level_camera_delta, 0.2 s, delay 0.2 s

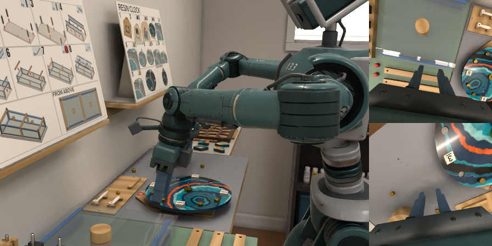R 12 411 1252, 0 100 0, -48 0 -88, 28. L -44 341 802, -20 98 6, 25 -1 97, 35. Base. Camera 482, 1 22 97, 100 -2 0

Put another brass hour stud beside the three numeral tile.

R551511594500500499500 L500500500500500500500 B500500500
